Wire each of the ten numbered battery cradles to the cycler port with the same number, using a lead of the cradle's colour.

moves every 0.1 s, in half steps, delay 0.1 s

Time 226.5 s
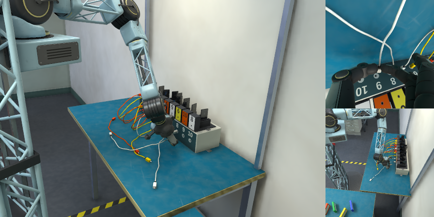C522 R508660549528580553444469577006t500484658i530595676m500513660r470594676e450513573

Rt500504498m500494497
hold
R499500502i500500499
R508500506i500501499r500500499
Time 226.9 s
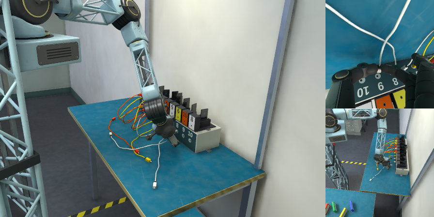C522 R509660549529580553445469577006t500483658i530594677m500513660r470595677e451513573

R519498512500502500500
R528498516
R532498517501502498500
R529498514
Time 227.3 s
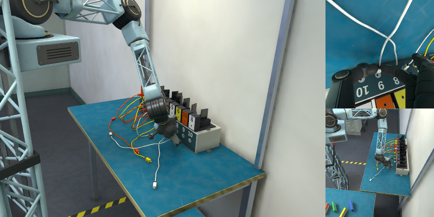C522 R512660551529580553445469578006t500483658i530595676m500513660r470594676e452512572

R523498512
R516500509
R511500506
R508500506
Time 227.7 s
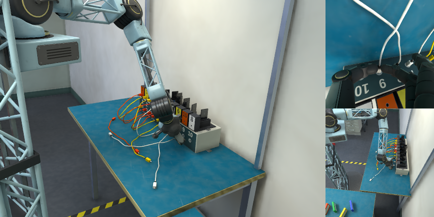C522 R517660554530579553446469578006t500483658i530595676m500513660r470595676e453512571

R508498506
hold
Rm500493496
Rm500494497
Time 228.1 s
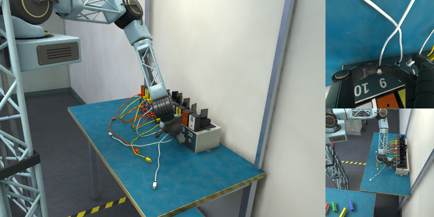C522 R519660555530579553446469578006t500483658i530595676m500513660r470595676e454511571

Rt500505497m500492496
R502502501t500507496i500501500m500490494r500502500
R505502504498498499500t500510494i500503499m500484491r500503499
R511502506500496497500t500511493i500502500m500482489r500502500
R514502511501494498500t500513492i500499500m500480487r500499500
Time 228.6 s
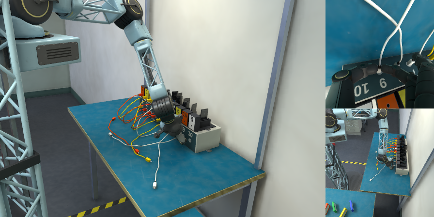C522 R519660555530580553445470578006t500484658i530597675m500513660r470597675e453512571

R516502515501494498500t500514491m500478486r500498501
R518502516501494498500t500516490i500498501m500476484
R516500515501494498500
R515500514t500515491e501508498
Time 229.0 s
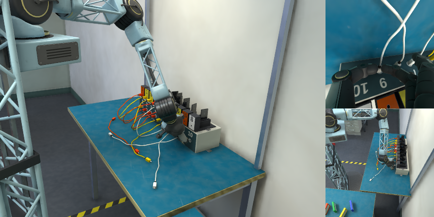C522 R521660556529579554442470575007t500484658i530595676m500514660r470596676e454513570

Ri500499500
R515500514501498498500
hold
R513500512t500512494m500480489
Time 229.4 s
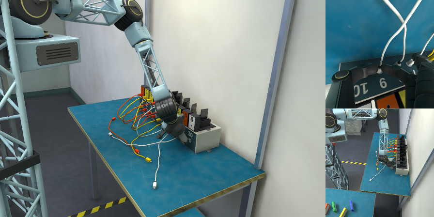C522 R521660556529579555441470575007t500484658i530594676m500514660r470595676e454514571

R504500508t500504498m500493497
R498500503t500499500m500499500
R494500501m500501500
R493500500t500499500
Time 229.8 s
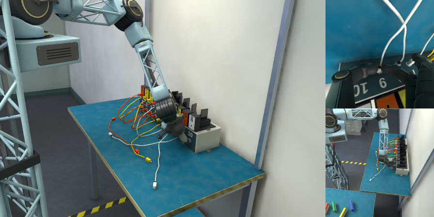C522 R521660556529578555441470574007t500483658i530594676m500513661r470595676e454514571

R490492493t500499500m500502500
R484480485t500497500m500503500
R476464479499496502500i500506498m500503500r500505497
R466458479497488500500t500499500i500517491r500516491
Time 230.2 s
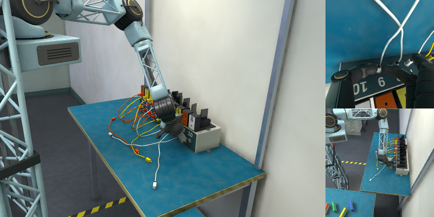C522 R518658555529578555440470574010t500482658i530595676m500515661r470595676e453512571

R447468488494478501500i500520489r500517491
R426484499492468501500i500520486r500516490e455496527
R412496507490462503500i500515489r500514490e447512528
R411502509492462501500i500510492r500512491
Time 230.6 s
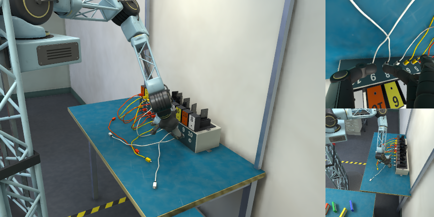C522 R505652553518581556428473564013t500481658i530616664m500517661r470613666e445509576

R414504511492462501500r500509493
R415504514491462498500i500502498r500505496
R414504515491462498500
R414506518491462498500e424510528
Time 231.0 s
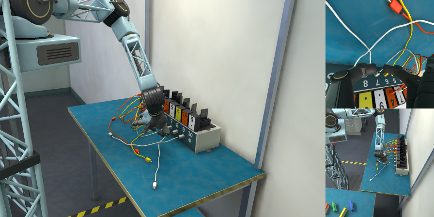C522 R490653555506584554415476547013t500481658i530624658m500517661r470624658e436511581

R416506519491462498500i500501499e418514526
R416506522491462498500
R416504525492462497500
R417504528491462496500
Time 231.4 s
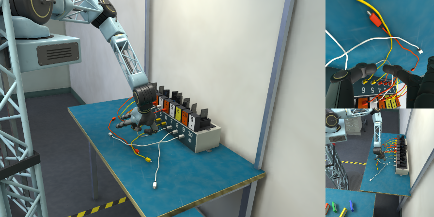C522 R472654558493587548405480523013t500481658i530624657m500517661r470625657e419513586

R421504529492462494500
R426504529494462495500e409504512
R431504529494462495500e410508507
R436504529494462495500
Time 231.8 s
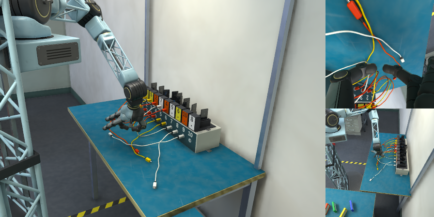C522 R453655565484590539401485494013t500481658i530625657m500517661r470625657e395513590

R442504531495462494500
R446504532495462494500
R452506531494462491500
R453506530496462492500
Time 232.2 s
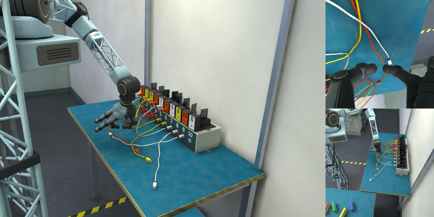C522 R443656570479592532405488472013t500481658i530625657m500517661r470625657e383513590

R456510529496464492500e427512491
R458516529498466493500e428518489
R472526521499476494500
R486530509500488497500
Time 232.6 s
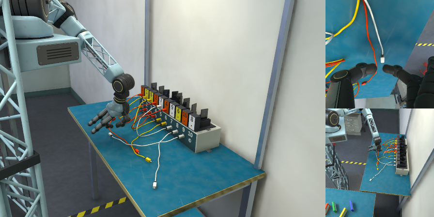C522 R433658576477594523415492448013t500481658i530625657m500517661r470625657e368515589

R499522502
hold
hold
hold
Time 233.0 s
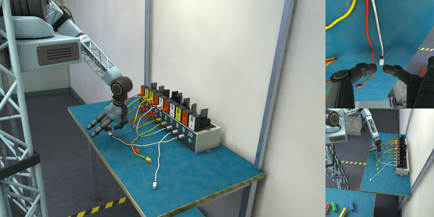C522 R432662577477595522418493443013t500481658i530625657m500517661r470625657e366518588

R500504497504500505500
R499510494508498513500
R502514491513496520500
R502516491516494522500
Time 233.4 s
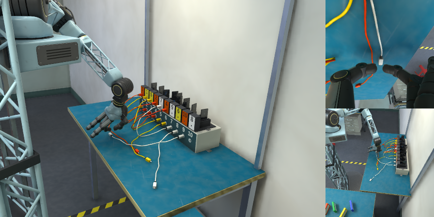C522 R431663577473593524418491443013t500481658i530625657m500517661r470625657e369520588

R500522490514494521500
R499528492513494520500
R500528493508496513500
R502522497t500502500m500497499
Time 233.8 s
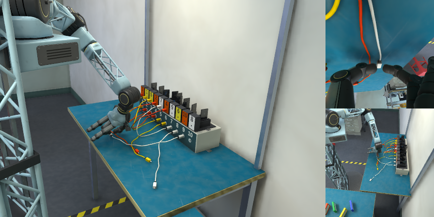C522 R431667575459586531422486439013t500481658i530625657m500517661r470625657e383527588

R500514500t500505500m500494499
hold
R500504500m500495500
Rt500499500m500499500
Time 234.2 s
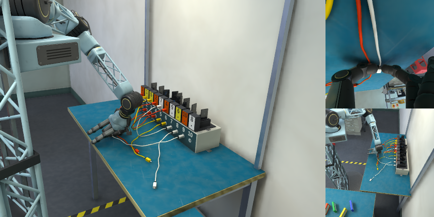C522 R431670575457584532423485438007t500483658i530625657m500513660r470625657e387530588

R498502499t500504498i500497503m500492496r500498502
Rt500508495i500493506m500485491r500495505
Rt500512493m500480487r500491508
Ri500492506m500480488r500491507
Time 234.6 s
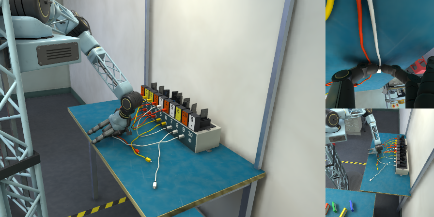C522 R431671575457584532423485438006t500484658i530623659m500513661r470623659e387530588

R498500499i500492506m500481488r500492506
R498486499t500511494i500492506m500482489r500492506e492494501
R498468499t500510494i500492505m500483490r500492505e489480504
R500446500i500492505m500484491r500492505e487462508
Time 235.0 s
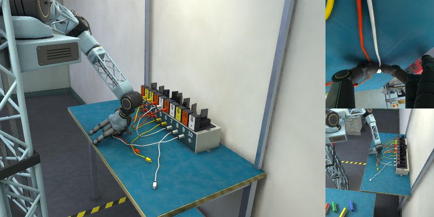C522 R431670575457584532423485438006t500484658i530613666m500513661r470613667e386529588

R503434500499502502500t500510494i500492505m500485491e491452508
R508434496499510502500t500509495i500492505r500494504e498448509
R513440492499520502500i500492504m500485492r500494503e510450507
R520458490499530504500i500495502m500486492
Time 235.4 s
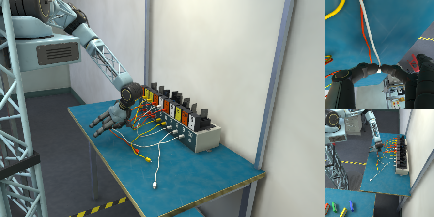C522 R431658575458584533421484440006t500484658i530604672m500513661r470605672e384520589

R524476488499536504500i500497501r500498501
R527488488499540504500i500496502r500497501
R527490488499538504500r500496501
R530492487499538504500
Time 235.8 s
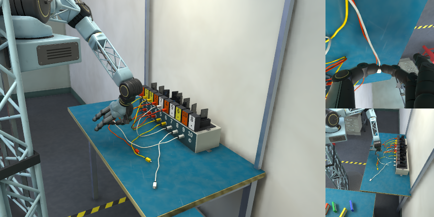C522 R436651573465584542410482461006t500483659i530598675m500513661r470600674e390513590

R536492489499538504500r500497501e538486499
R540492490499538504500
R543492492500538503500
R546490495500540503500
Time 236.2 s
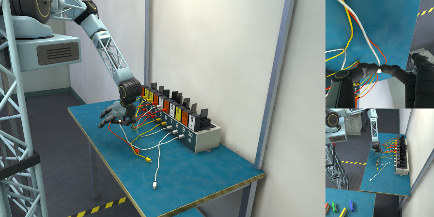C522 R443650571475583550403479487006t500483659i530595677m500513661r470595676e399510590

R551490495500540503500
R554490495500538503500
R557490497500538503500
R557490500500538503500e539476494
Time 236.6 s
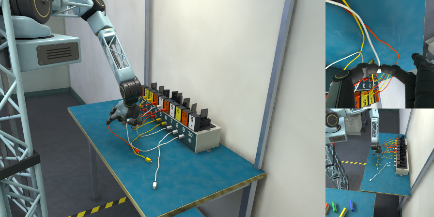C522 R454648570488582555404477514006t500483659i530595677m500513661r470595676e409505589

R557490500500538503500e536476492
R559490501500540503500e533474492
R559490504500540503500
R561492505503538502500
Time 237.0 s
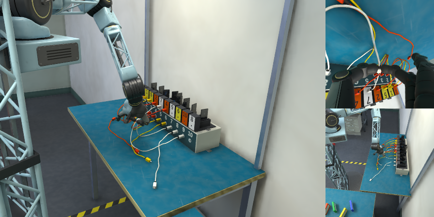C522 R468645570503582557414474543006t500483659i530595677m500513661r470595676e419498587

R561494505503538502500
R562492507502540501500
R563492509502540501500
R562492511502538501500
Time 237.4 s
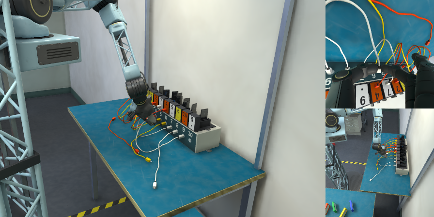C522 R479644571516581556427471562006t500483659i530595677m500513661r470595676e425494585

R560496510502534501500
R552502511502524501500
R536508512502514501500
R518508506
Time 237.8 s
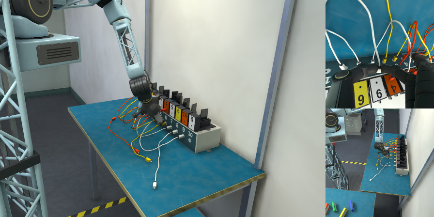C522 R492644574528581552444469577006t500483659i530595677m500513661r470595676e431490582

R506502502501502498500
hold
hold
R508492506
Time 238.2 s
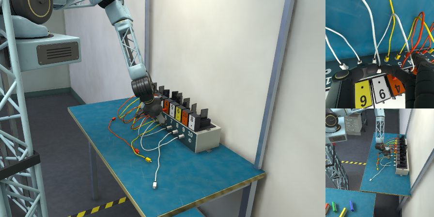C522 R494645574529580552446469578006t500483659i530595677m500513661r470595676e431490582

R519482512e498484499
R528472516499500502500
R531474518
R531480518
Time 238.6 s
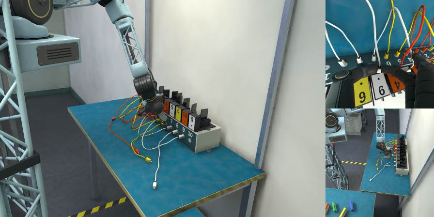C522 R497642576529581552446469578006t500483659i530595677m500513661r470595676e431487582

R525492514
R517496510
R512498507
R511500506
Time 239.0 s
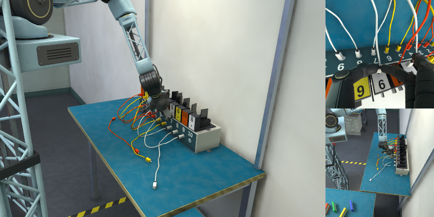C522 R502639580528581552446469578006t500483659i530595677m500513661r470595676e434484580

R509500504
hold
hold
hold
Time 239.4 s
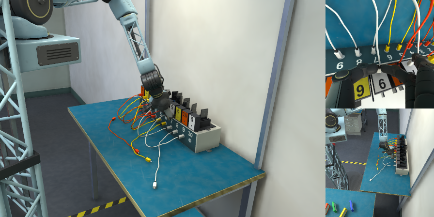C522 R504639580528581552446469578006t500483659i530595677m500513661r470595676e435484580

hold
R506500505501498498500t500513492i500502499m500480488r500502499
R511500508501496498500t500516490i500501499m500476484r500501500
R516500512501494498500
R518500516501494498500i500499500m500475484r500499500
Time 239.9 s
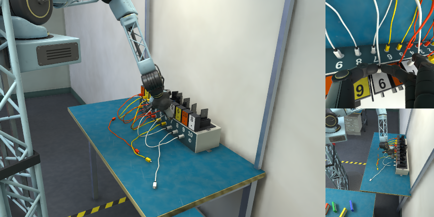C522 R505639581528581552444469577006t500483658i530595676m500513661r470596676e435485580

R518502516501494498500
R516502515501494498500
R515500514
R515500514
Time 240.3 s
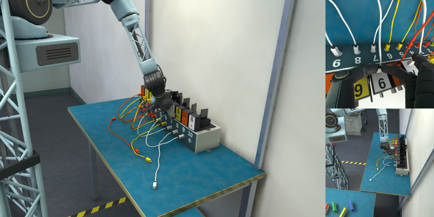C522 R506639582527580554441469575006t500484658i530595676m500513661r470595676e436486579

R515500514501498498500
hold
hold
R504500508t500512493m500480488
R496500502t500504498m500493497
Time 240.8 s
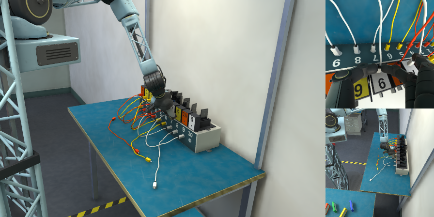C522 R506639582527580554441470575006t500484658i530595676m500513661r470595676e436486580

R494500501t500499500m500500501
R493498500m500501500
R489490492t500499500
R484478481t500499499m500502499
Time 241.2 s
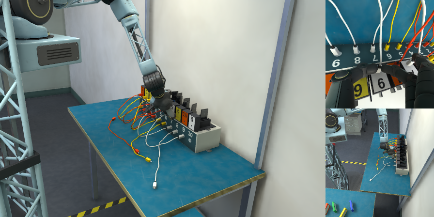C522 R505639582527580554441469575008t500482659i530595676m500513661r470595676e436486580

R483464470497506500500t500497500i500507497m500504500r500507497
R483456462496514502500t500498500i500516491m500504500r500515492
R481466456493526502500t500499500i500517491r500522488e470458503
R481482451493534502500i500516490m500501499r500519488
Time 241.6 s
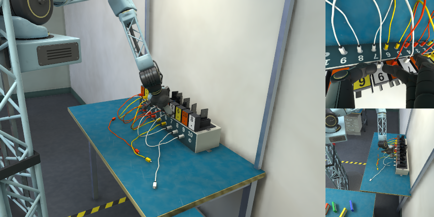C522 R502633576529580552444470577012t500481658i530601673m500516661r470600673e433479580

R480494453492540504500i500514490r500515489
R481498451490542503500i500512491
R483502450490540503500i500509493r500509492
R480502450491540506500i500505496
